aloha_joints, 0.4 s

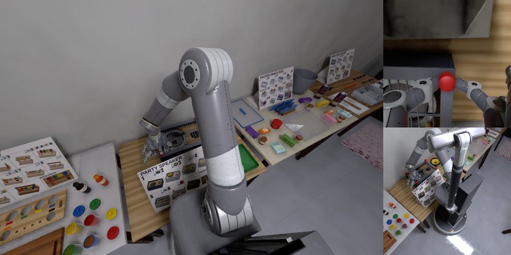R joints 4 32 31 121 -39 39 -56, 479 173 191, 1 0 -100, -4 100 0, 23, tips 0 -25 175, 30 105 172, 0 22 178, -30 105 172. Torso joints 815. Base. Camera 13 132 940, 61 -21 -77, -32 -95 0
[0.075, 0.550, 0.537, 2.116, -0.676, 0.686, -0.975, 0.15, 0.000, -0.025, 0.175, 0.030, 0.105, 0.172, 0.000, 0.022, 0.178, -0.030, 0.105, 0.172, 0.815, 0.000, 0.000, 0.000]

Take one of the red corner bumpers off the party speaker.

[0.093, 0.521, 0.560, 2.117, -0.657, 0.718, -1.004, 0.06, 0.000, -0.017, 0.174, 0.030, 0.100, 0.174, 0.000, 0.010, 0.174, -0.030, 0.100, 0.174, 0.815, 0.000, 0.000, 0.000]
